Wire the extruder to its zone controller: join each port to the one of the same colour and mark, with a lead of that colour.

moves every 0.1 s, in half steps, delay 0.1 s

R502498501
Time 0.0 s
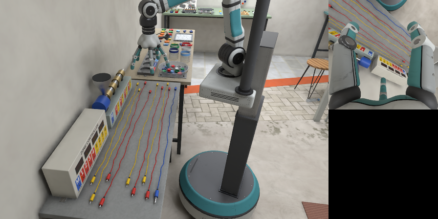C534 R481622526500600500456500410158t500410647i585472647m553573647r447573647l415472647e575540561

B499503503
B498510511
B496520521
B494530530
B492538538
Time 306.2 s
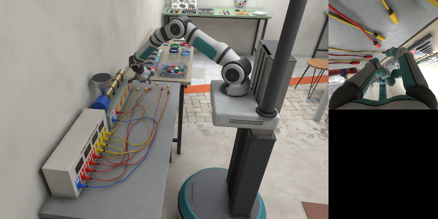C534 R469703635525580554534440572038t500528600i520494647m516522607r483521607l481494646e520587558

hold
hold
R510502506495502503500
R515508513487506507500
R527520524476512512500
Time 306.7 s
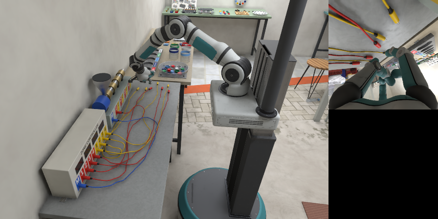C534 R471704636525583551537444574038t500528600i520494647m516522607r483521607l481494646e521587560

R533532533469516516500
R526546529475512514500
R514556513486506510500
R510544500495506503500
R515524492502510500500
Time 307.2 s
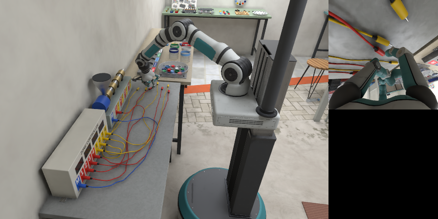C534 R476716641521592532549462578038t500528600i520494647m516522607r483521607l481494646e524594569

R517510485509514496500
R518502479516518490500
R517500475524518482500
R512500474531518474500
R508500475532516470500i499500500
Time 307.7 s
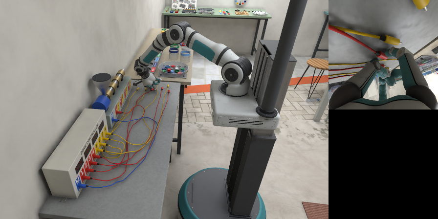C534 R481718636538582543554443561038t500528600i520494647m516522607r483521607l481494646e518598564

R507500478530514472500
R503502489520510483500
R498504499
R499504502
R500506500i501499500l499499501
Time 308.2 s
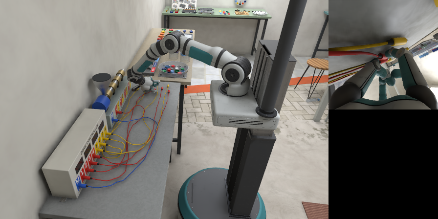C534 R481718634552569551549427548038t500528600i518495646m516522607r483521607l481495646e513607561

Ri502497500l499498501
Ri503495501l498495502
Ri504493502l497493502
Ri505491503l497491502
Ri505490504l496489503
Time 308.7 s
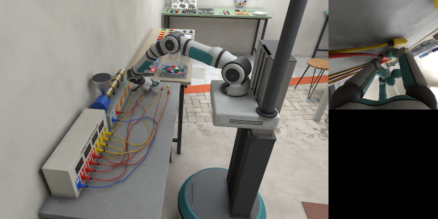C534 R481718634552568551549427548038t500528600i519494646m516522607r483521607l481495646e513608561

hold
Ri487504497l514504496
Ri481507488l520506488
Rl518506488
Ri487501491l512501491
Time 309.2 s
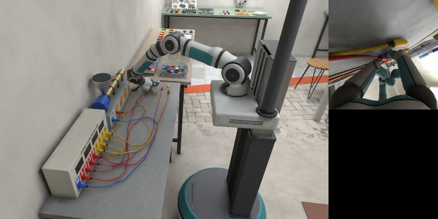C534 R481719634552569551549427548038t500528600i513499643m516522607r483521607l487498644e513608561

Ri488498493l512498493
Rl512499493
Ri489499494
hold
hold
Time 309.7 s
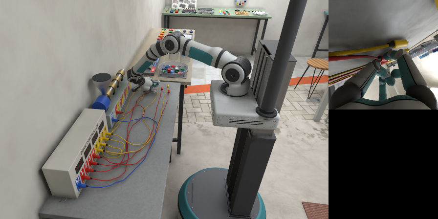C534 R481719634552569551549427548038t500528600i512497643m516522607r483521607l487497643e513608561

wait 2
Ri483504490l517504490
Ri482505488l518505489
hold
Ri483502489l517502489
Ri483500489
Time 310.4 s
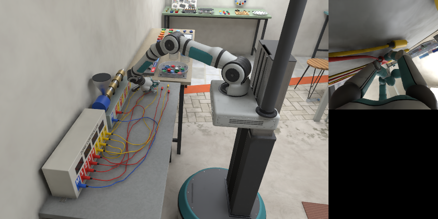C534 R481719634552569551549427548038t500528600i512500643m516522607r483521607l487500643e513608561

Rl517500489
hold
hold
hold
R501484498500498500500
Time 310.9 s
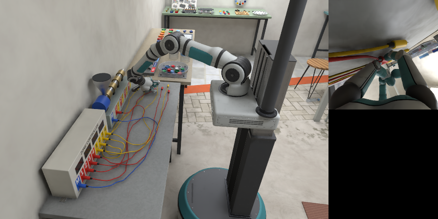C534 R481719634552569551549427548038t500528600i512500643m516522607r483521607l487499643e513608561

R501466494500494500500
R493450481500482500500
R488444468498470500500
R486452458498462500500
R485466456500458500500
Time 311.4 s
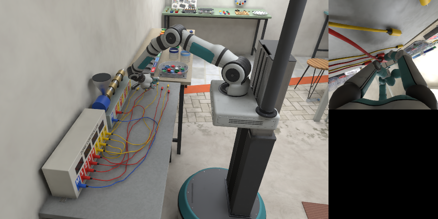C534 R479709629542569559541428556038t500528600i512500643m516522607r483521607l487499643e516591555

R483476457500456500500
R483482457498456500500
R483486457498456500500
R483488457498456500500
R483490457498456500500
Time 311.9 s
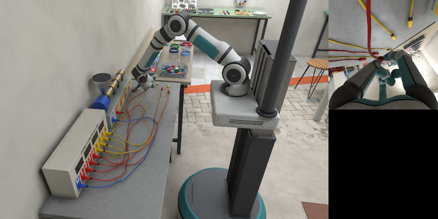C534 R473703617514570570513428568038t500528600i512500643m516522607r483521607l487499643e520577546

R483492457498456500500
R484494459498454500500
R484496459498454500500
R484496459498456500500
R484498459498456500500
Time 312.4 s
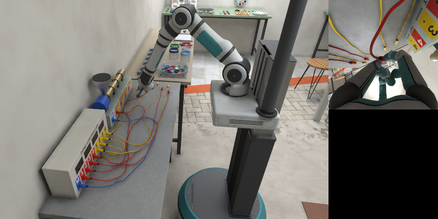C534 R467702605483571569483429569038t500528600i512500643m516522607r483521607l487499643e525569542

R484500459498454500500
R484500459498454500500
R482500461498456500500
R482502461498456500500
R482504459498454499500
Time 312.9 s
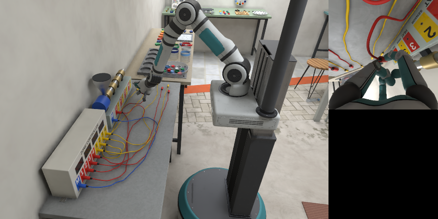C534 R461703593457572555456431557038t500528600i512500643m516522607r483521607l487499643e528565541

R482504459500454498500
R482506461500454500500
R480510460498454500500
R480514460498454499500
R478516462498456499500
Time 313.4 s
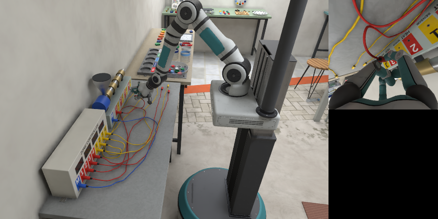C534 R455705581439573531435432533038t500528600i512500643m516522607r483521607l487499643e529566544

R477518466498460500500
R477522473500466500500
R476530479500474500500
R474532488500482500500
R482524494500490500500
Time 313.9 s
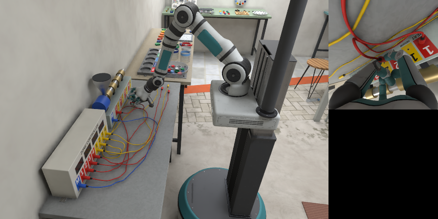C534 R448712573434574511427433512038t500528600i512500643m516522607r483521607l487499643e524573548

R489514497
R496506499500498502500
hold
hold
hold
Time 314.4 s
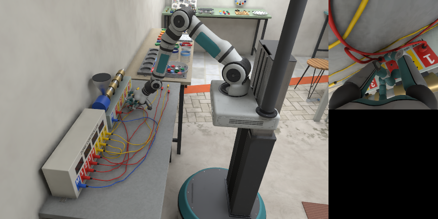C534 R445715573433574509427432509038t500528600i512500643m516522607r483521607l487499643e522575549

hold
R498494500500502500500
R493490504499504502500
R485484506499506504500
R479480507501508506500
R476484504501506504500
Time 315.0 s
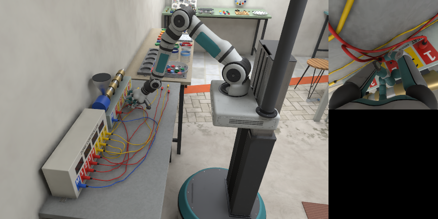C534 R443714573432573510428431511038t500528600i512500643m516522607r483521607l487499643e523575548

R478490503500504502500
R482494502
R488498501
R492498502
R492498502
